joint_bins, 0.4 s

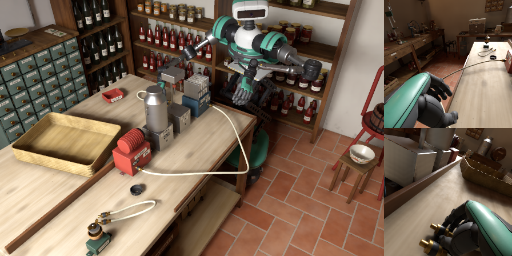R joints 48 37 -38 77 63 -49 3, 640 -182 18, 5 30 -95, 94 30 14, 13, tips 16 30 124, 21 60 126, 4 57 125, -12 55 122, -28 54 109. L joints 78 83 -68 134 39 -78 116, 508 302 219, 49 -23 -84, -60 -78 -14, 32, tips 15 -23 125, 21 -70 125, 4 -70 125, -12 -70 122, -27 -73 109. Torso joints 247. Base. Camera 1703 1241 1192, -54 -58 -61, -73 68 0

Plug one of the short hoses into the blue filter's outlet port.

135 132 131 138 127 116 137 0 127 123 131 128 130 129 129 128 129 128 129 128 128 128 128 128 128 128 128 128 128 128 85 128 128 128 128 128 128 128 128 128 128 128 128 128 128 128 128 128 128 128
